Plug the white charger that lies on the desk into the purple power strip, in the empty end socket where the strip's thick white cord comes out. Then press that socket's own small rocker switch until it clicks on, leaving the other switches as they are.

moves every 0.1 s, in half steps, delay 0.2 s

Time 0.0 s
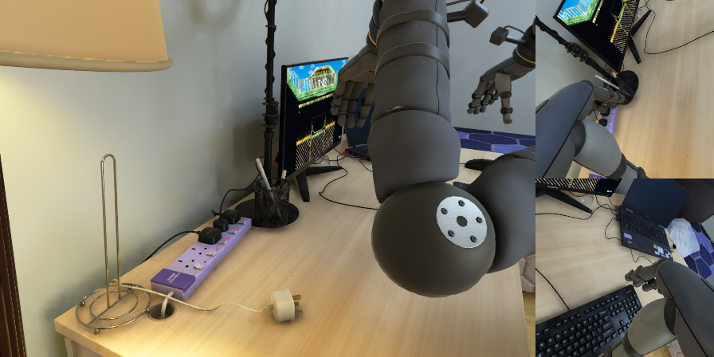C520 R629541482500600500484500599096t515488623i521606624m504606625r487607622l472604602e715496454 L541536409500600500516500401096t515512623i521394624m504394625r487393622l472396602e534541327

hold
Lm500502500
Li498500500m500519499r500511501l500502501
Li496500500m500544485r500542494l502524507
Li495500500m502554462r502563467l506554496
Lm502539457r503549448l507560468
Li498500500m502516470l505537455
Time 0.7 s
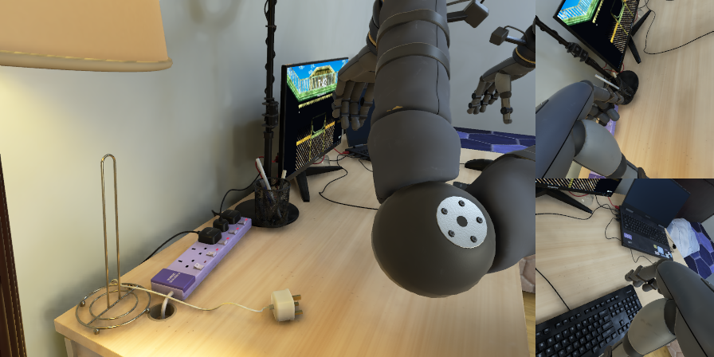C520 R629541482500600500484500599096t515488623i521606624m504606625r487607622l472604602e715496454 L541536409500600500516500401080t515512623i517394624m504440608r488439612l474425609e534541327

Ll501510466
Lm500501494l500500486
L500500500t500499500i500501500m500500496r500499495l500499494
L494504485504498498500t500496501i500504501m500500497
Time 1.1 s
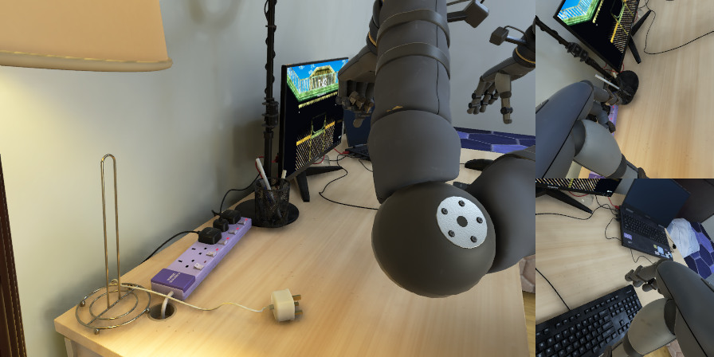C520 R629541482500600500484500599096t515488623i521606624m504606625r487607622l472604602e715496454 L541536409500600500516500401072t515512623i515395624m506456578r490460571l479462564e534541327

L482510462511496495500t500491502i500508502m500500497r500500498l501500498
L467520438518496490500t500493502i500506502r500501499l501500499
L453530422522494486500t500497501i500503501m500500499r500500499
L446540419523494482500t500501500i500499500m500500501l500499500
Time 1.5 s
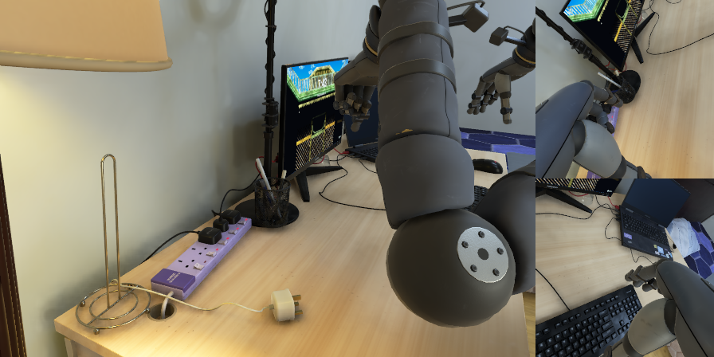C520 R629542483500600500484500599096t515488623i521606624m504606625r487607622l472604602e715496454 L539537404503600505518505402063t515506625i515401625m506456573r490460567l479462560e537545323

L441548423520494481500t500502499
L437558434517496478500t500501500i499500500e558554473
L434566443513496475500t500489502i500512502m500500499r500500499l500500499
L433574459509498475500t500496500i500501500m500500501r500500501l500501500
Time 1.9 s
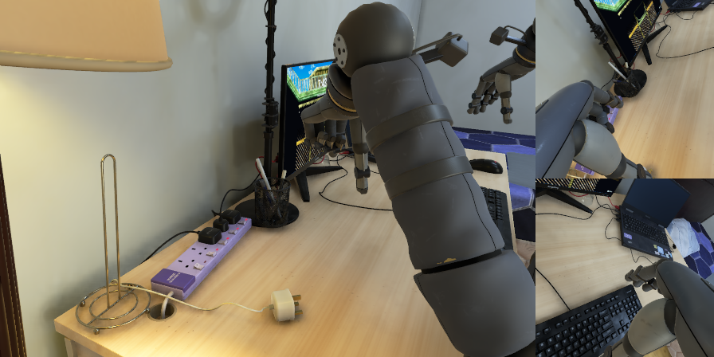C520 R629542482500600500484500599096t515488623i521606624m504606625r487607622l472604602e715496454 L525549386518595524525519405063t515506625i515401626m506456574r490460566l479461560e555566312

L433580475504502474500i500500499m500500501r500500501l500500501
L434586489499504472500i500498498l500500501
L435588502496506471500t500499499i500502499
L438588513493506473500t500497500i500503500
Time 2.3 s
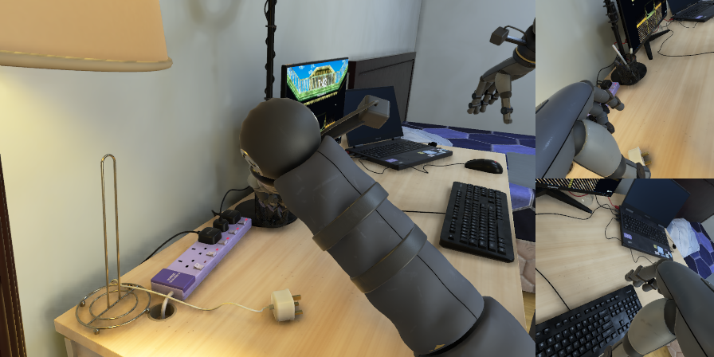C520 R629541482500600500484500599096t515488623i521606624m504606625r487607622l472604602e715496454 L511566380538588527528517406056t516501625i515405626m506456575r490460566l479461560e556570313

L442584523492506475500t500496500i500505500
L452576525491508478500t500496500i500505500
L461566525491508480500i500504500
L470550522492504486500t500496500i500503500
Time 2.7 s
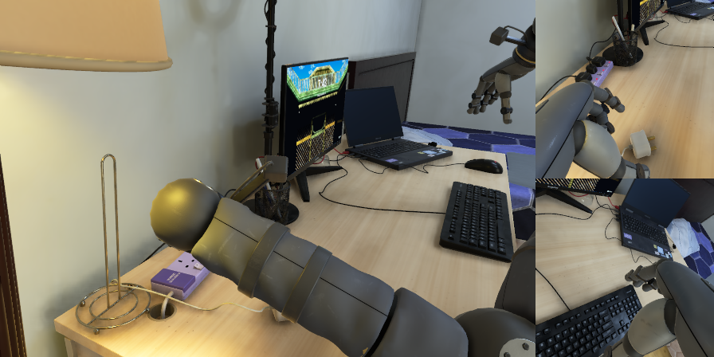C520 R629542482500600500484500599096t515488623i521606624m504606625r487607622l472604602e715496454 L500584383557580520524507403049t516497625i515411625m506456575r490460566l479461560e547565322

L477536517494502492500i500504500m500500499l500500499
L486520508496502495500t500486500i501515500m500500497r500500498l500500498
L494508502t500497500i500504500m500500499r500500499l501500500
Lt500502500i500495500m500500501
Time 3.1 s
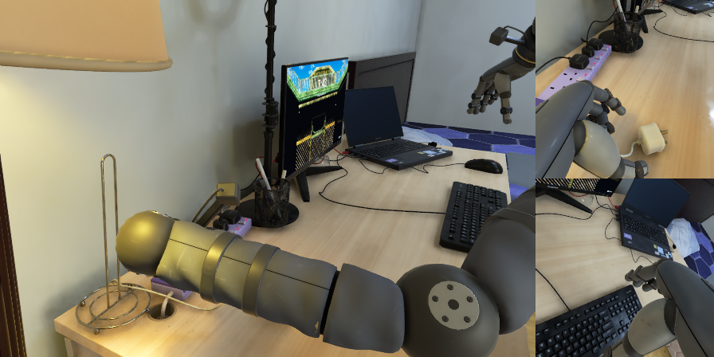C520 R629542482500600500484500599096t515488623i521606624m504606625r487607622l472604602e715496454 L495592387565575515522501402043t516493625i515415626m506456574r490460566l478461559e541562329

Lr500500501l500500501
Lt500501500i500498500
L509506507t500498500i500504500
L521520519t500493500i500509500m500500498r500500498l500500498
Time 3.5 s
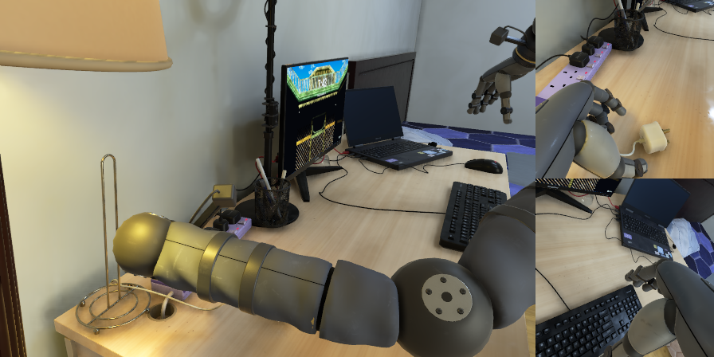C520 R629542482500600500484500599096t515488623i521606624m504606625r487607622l472604602e715496454 L494593387565575514522500402042t515492625i515414626m506456574r490460566l479461560e540561331

L527532521t499500500i499500500m500501500r499500500l501500500
L526534515t500495499i500504499m500500499r500500499l501500499e518522490
L524536509t500499500i500499500m500500501r500500501l500500501e517518488
L522538506t500501500
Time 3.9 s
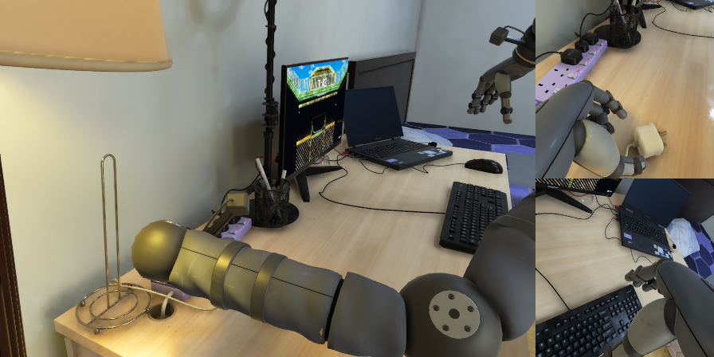C520 R629542482500600500484500599096t515488623i521606624m504606625r487607622l472604602e715496454 L499598390565575514522500402036t515489625i515419626m506457574r490460565l479461559e542565330

L519536505t500501500i500499500
L517532504t500499500
L512522502
L506510499t500499500
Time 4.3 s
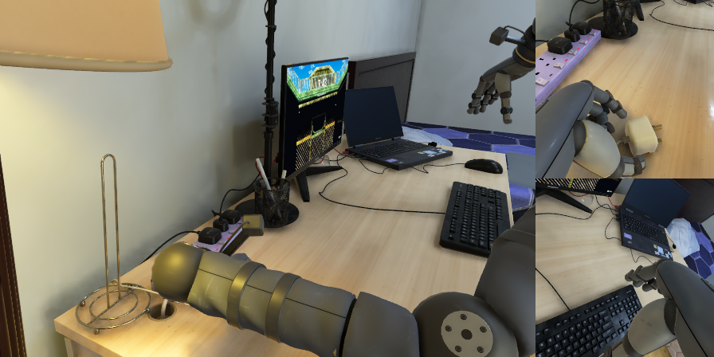C520 R629542482500600500484500599096t515488623i521606624m504606625r487607622l472604602e715496454 L504607392565575514522500402034t515488625i515420625m506456574r490460566l478461560e547570328

hold
Li500501500
Lt500495500i500505500
hold
Lt500495500i500505500
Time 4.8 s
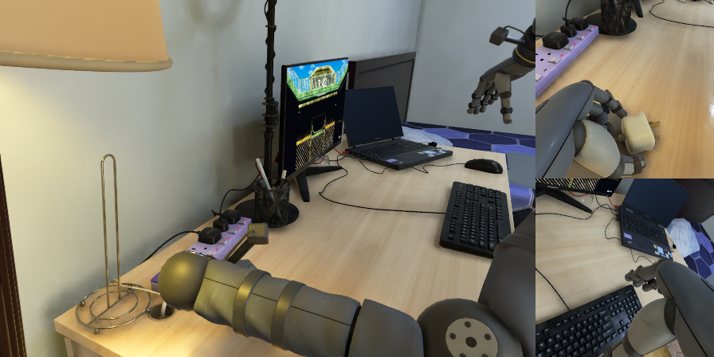C520 R629542482500600500484500599096t515488623i521606624m504606625r487607622l472604602e715496454 L504608392565575514522500402033t515487625i515420625m506456574r490460566l478461560e547571328

Lt500496500i500505500
Lt500496500i500505500
Lt500498500i500502500
Lt500493499i500507499m500500499r500500499l501500499
Lt500488498i501512498m500500497r500500497l501500497
Lt500487497i501513497
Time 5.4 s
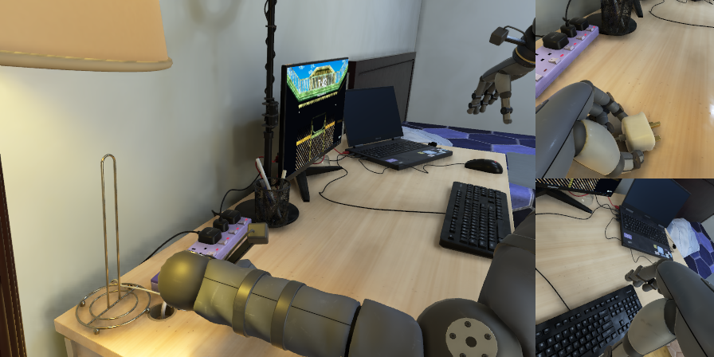C520 R629542482500600500484500599096t515488623i521606624m504606625r487607622l472604602e715496454 L504608392565575514522500402025t515481625i515426626m506457574r490460566l478461560e547571328

Lt501487498m500500497r500500497l501500497
Lm500500497r500500497l501500497
Lt501487498m500500497r500500497
Lm500500497r500500497l500500498
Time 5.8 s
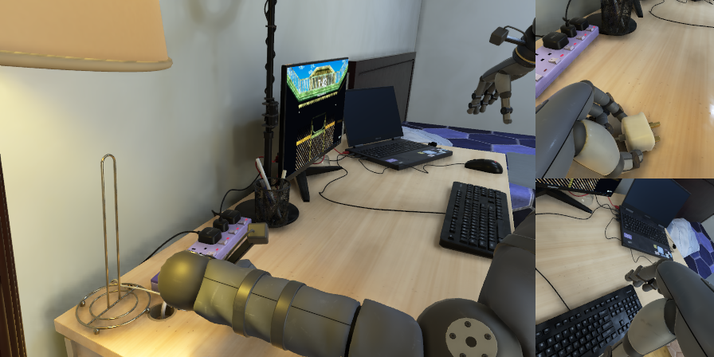C520 R629542482500600500484500599096t515488623i521606624m504606625r487607622l472604602e715496454 L504608392565575514522500402023t515480625i515427625m506456570r490460562l479461556e547571328

L500496500497496503500t501489498i502511498m500500497r500500497l500500498
L501490502492492508500t500490498i501509499m500500497l500499498
L503488501484490513500m500500497r500499498
L502486499479486518500t501491499i501508499m500499498l500499499
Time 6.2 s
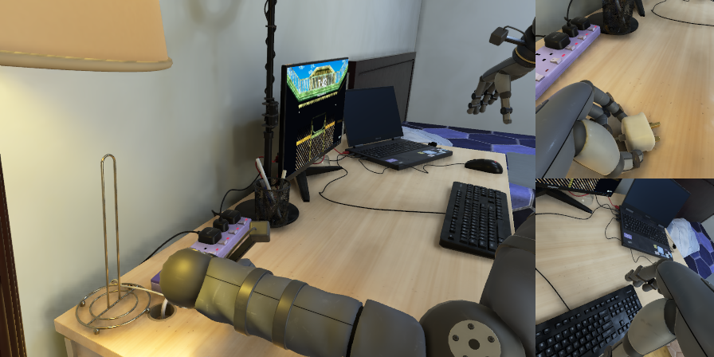C520 R629542482500600500484500599096t515488623i521606624m504606625r487607622l472604602e715496454 L504608392563576514524499403024t515480625i515427625m506456566r491460559l479461553e548571327

L500484500476482521500t501492499r499498499l500499500
L498484501476482521500l500499500
L498486501477484523500t501493499i501508499m500500501
L496488502477484523500r500499501
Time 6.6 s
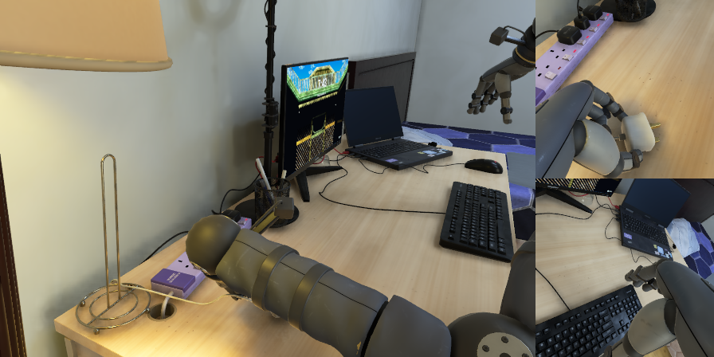C520 R629542482500600500484500599096t515488623i521606624m504606625r487607622l472604602e715496454 L504605392550586507535487407024t515480625i515426626m506456564r490459557l479459552e550569321

L496488502476482521500r500500501l500500501
L496488502476482521500m500500501
L494490502475482522500
L494492502475484522500
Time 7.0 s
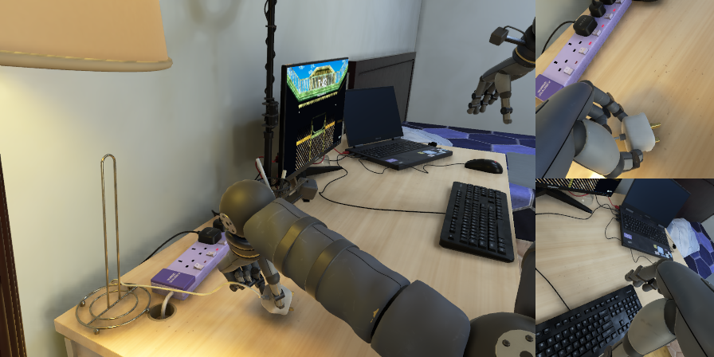C520 R629542482500600500484500599096t515488623i521606624m504606625r487607622l472604602e715496454 L502603391535594497550478416024t515480625i515426626m506456565r490458558l478459553e551565316

L494492502476484521500
L492492501476482521500
L492494501477482523500
L492494501475484524500
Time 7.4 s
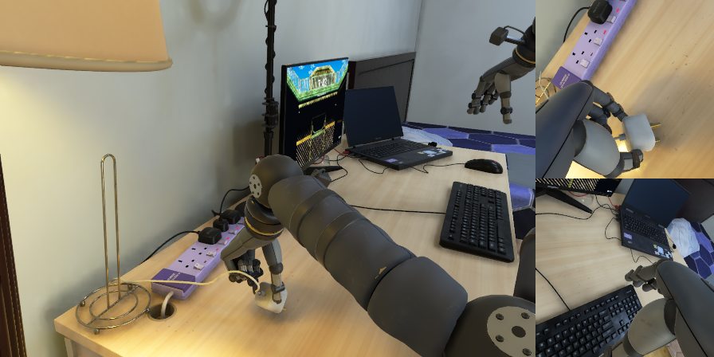C520 R629542482500600500484500599096t515488623i521606624m504606625r487607622l472604602e715496454 L500601391521596482564473428024t515480625i515426626m506456565r490458558l478459553e548560315

L492496501475484522500e480490524
L493496503476482521500e480494528
L493498503476482521500
L494498501475484522500
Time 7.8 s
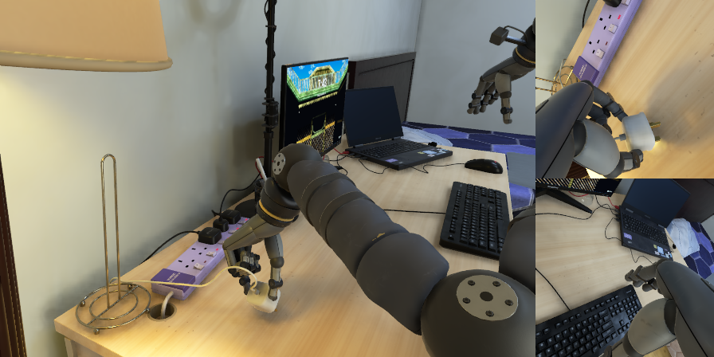C520 R629542482500600500484500599096t515488623i521606624m504606625r487607622l472604602e715496454 L498600391506593465579474445024t515480625i515426626m506456565r490458558l478459553e543556320

L494500501475484522500
L493502503476482521500
L493502503476482521500
L495504504476484521500
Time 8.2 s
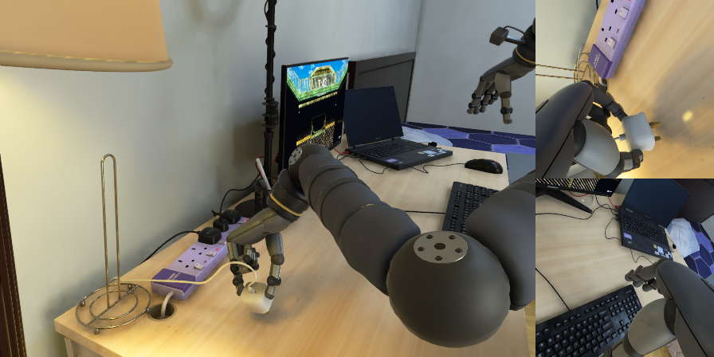C520 R629541482500600500484500599096t515488623i521606624m504606625r487607622l472604602e715496454 L496600391497585448589479460024t515480625i515426626m506456565r490458558l478459553e536549327

L497506503475484522500
L497506503475482522500e464420579
L497508503476484521500
L496510502478484520500e479370633
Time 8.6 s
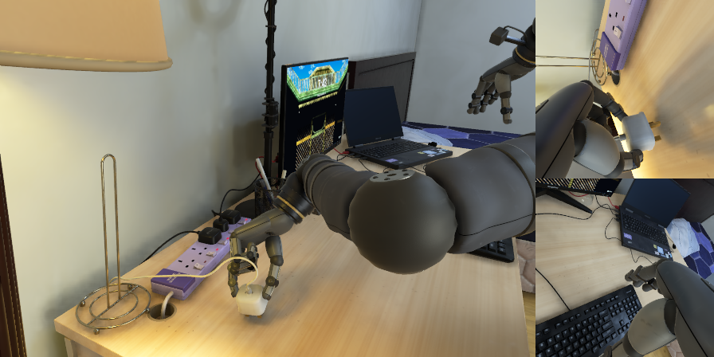C520 R629541482500600500484500599096t515488623i521606624m504606625r487607622l472604602e715496454 L494601391492573432596488476024t515480625i515426626m506456565r490458558l478459553e529536341

L498508501482484519500e498400632
L502508504488490512500e507452597
L502506504493494505500
L500508500
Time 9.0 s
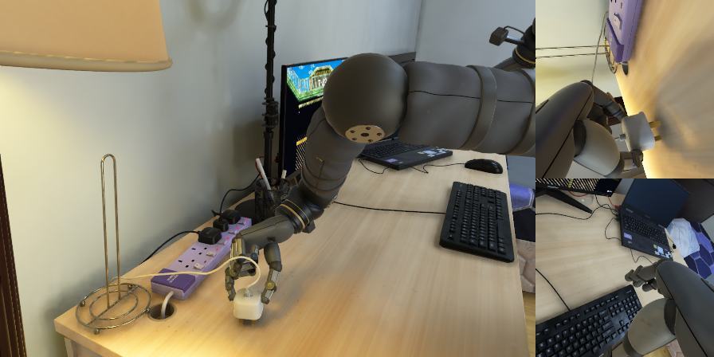C520 R629542483500600500484500599096t515488623i521606624m504606625r487607622l472604602e715496454 L494602390490562422599498486024t515480625i515427626m506456565r490458558l478459553e526517363

L500506500500500500500
hold
hold
hold
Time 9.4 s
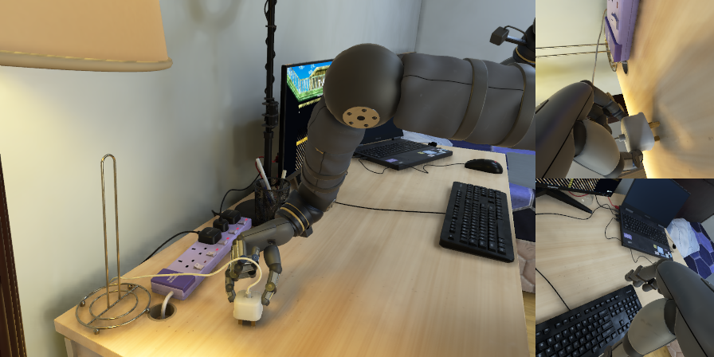C520 R629541482500600500484500599096t515488623i521606624m504606625r487607622l472604602e715496454 L494603391491560421599499488024t515480625i515427626m506456565r490458558l478459553e527515370

L499502498502500499500
L501502497508500499500t501492499
L500504496519500498500t501491499i501509499
L498504494524500496500m500500499
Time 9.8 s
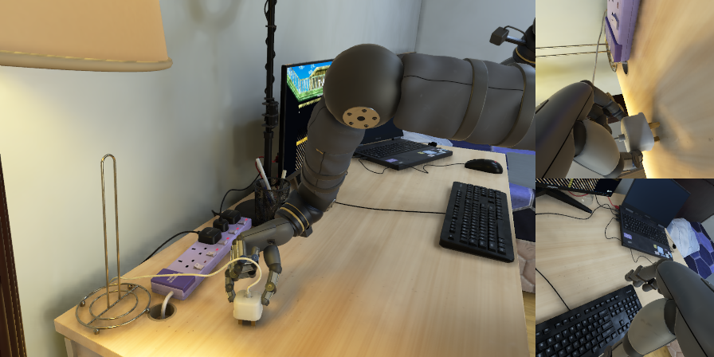C520 R629542483500600500484500599096t515488623i521606624m504606625r487607622l472604602e715496454 L494603391491562422599500488024t514480624i515427626m506456565r490458558l478459553e527515368

L500502496528500494500r500499499l501500499
L502504495531502496500i501509498e515634363
L503506497535502496500
L499502487537498495500
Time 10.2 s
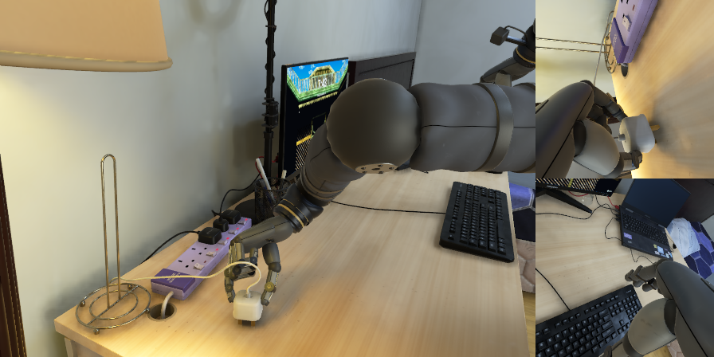C520 R629542482500600500484500599096t515488623i521606624m504606625r487607622l472604602e715496454 L494604391492575434599499488024t513480625i514427626m506456565r490458558l479459553e526523353

L498502490537498495500
L498504490537500495500e549574431
L498504490540500496500e551566437
L498504490540500496500e552554443
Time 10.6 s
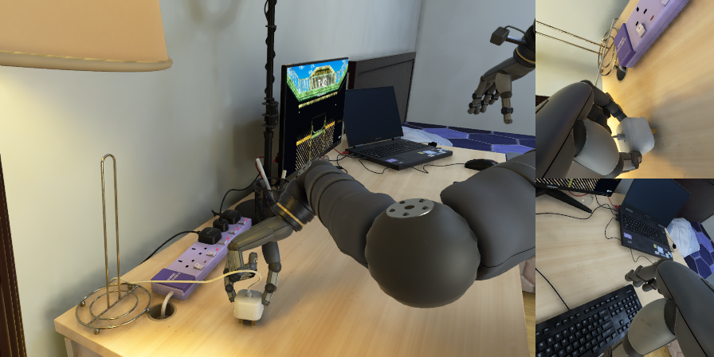C520 R630542483500600500484500599096t515488623i521606624m504606625r487607622l472604602e715496454 L494603391496592460599499488024t513481625i514427625m506456565r490457557l479459552e536550328

L498506490540500496500e551546447
L498506490540500496500
L498506490537500495500
L498508490539500494500
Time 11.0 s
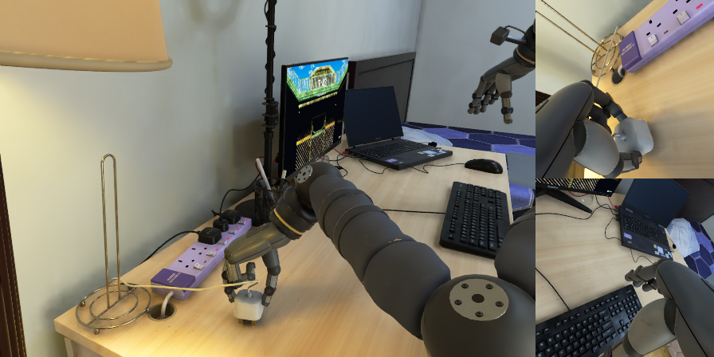C520 R630542482500600500484500599096t515488623i521606624m504606625r487607622l472604602e715496454 L494603390499599489599500488024t513481625i514427625m506456565r490457557l479459552e547560317

L498508490540500496500
L500510489540498496500
L499510492540500496500e557534476
L499512492540500496500e554530479
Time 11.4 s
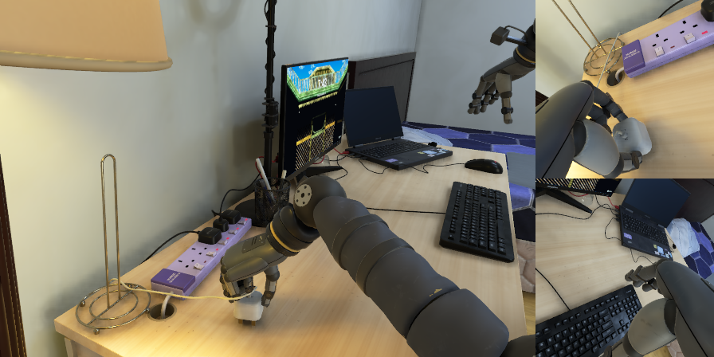C520 R629541482500600500484500599096t515488623i521606624m504606625r487607622l472604602e715496454 L494603390502599514599500488025t513481625i514427625m506456565r490457557l479459552e556567311

L499512492537500495500
L499512494533500497500
L500512496525500498500
L500510496514498498500
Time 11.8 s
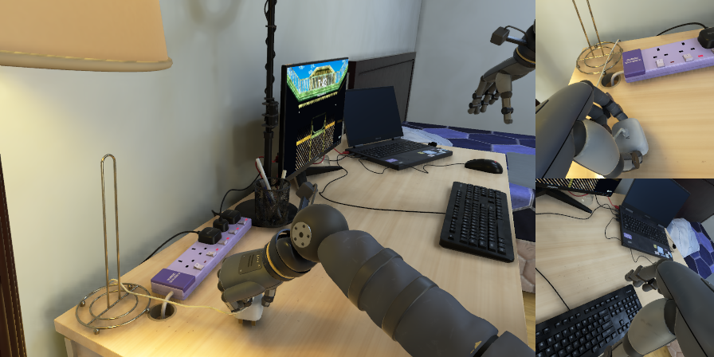C520 R630541482500600500484500599096t515488623i521606624m504606625r487607622l472604602e715496454 L494603389505591540599500488025t514481625i514427625m506456565r490457557l479459552e566573307

hold
L500510500502500499500
hold
hold
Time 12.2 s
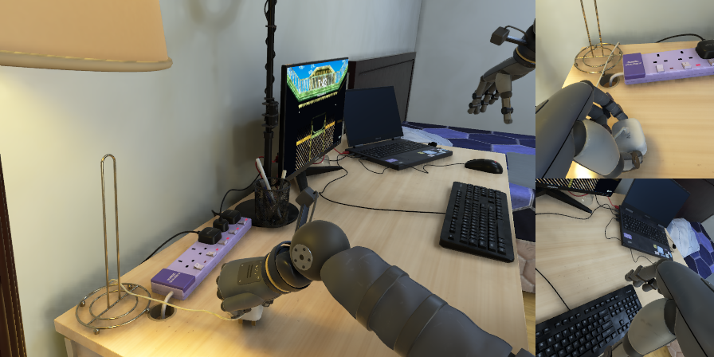C520 R630541482500600500484500599096t515488623i521606624m504606625r487607622l472604602e715496454 L494604389506587549599500488025t514481625i514427625m506456565r490457557l479459552e571576306

Lt502488498i502511499
L500506500500498500500t502482496i502516497
L497494503500492500500t502479496i503519496m500500499r500500499
L494480507500484500500l500499499
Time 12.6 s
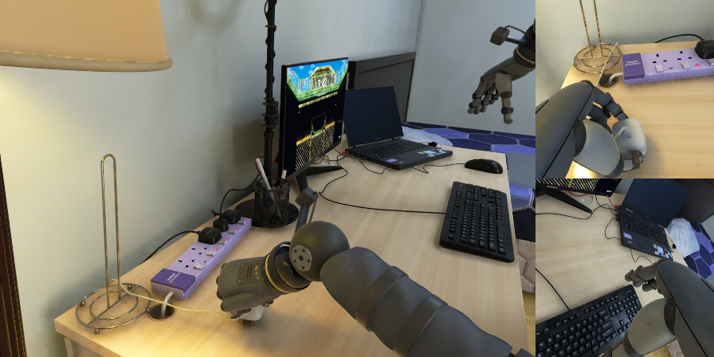C520 R630541482500600500484500599096t515488623i521606624m504606625r487607622l472604602e715496454 L494604389505587549599500489024t514481625i515428625m506456565r490457557l479459552e571576306

L489470515498476501500
L485464522497470503500m500499499
L484464524497466503500
L481470526497464503500
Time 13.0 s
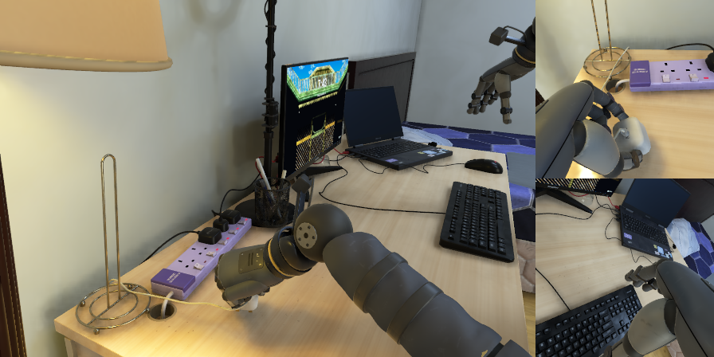C520 R629541482500600500484500599096t515488623i521606624m504606625r487607622l472604602e715496454 L491598392497588548600501505024t514480625i516427626m506455563r490457557l479458551e568579311

L477476527497466503500e460502548
L476482530497466503500e456498549
L476488530497466503500e458498555
L475492533497466503500e460496559
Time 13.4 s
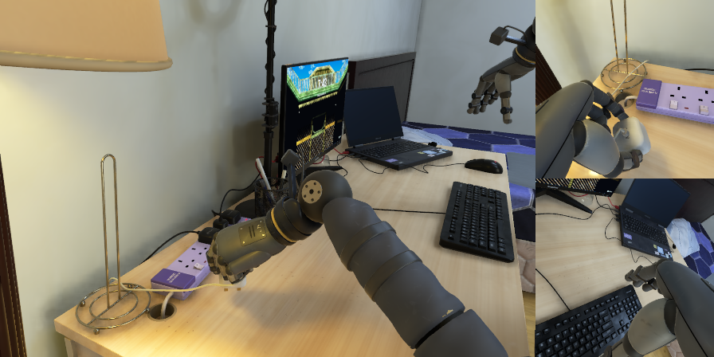C520 R629541482500600500484500599096t515488623i521606624m504606625r487607622l472604602e715496454 L486593397484588544596503528024t514480625i516427626m506455563r490457557l479458551e562580319

L474496535497466503500e459494561
L474496535498466505500e460492565
L473496533498464505500e463488566
L471496534498466505500
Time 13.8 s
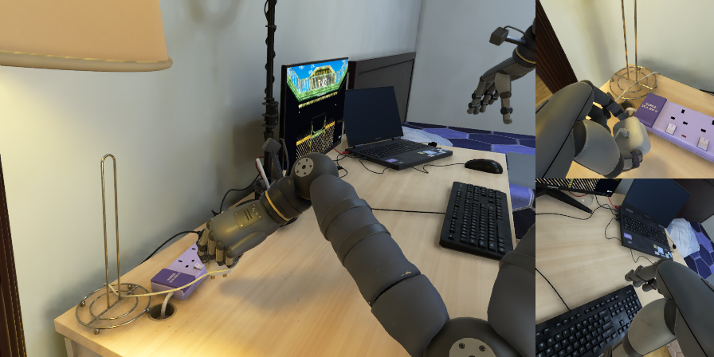C520 R629542482500600500484500599096t515488623i521606624m504606625r487607622l472604602e715496454 L480592404471589536585507552024t514480625i516427626m506455563r490457557l479458551e553579331

L472498536497466503500
L474498535497466503500
L474498535498466505500
L473498533498466505500
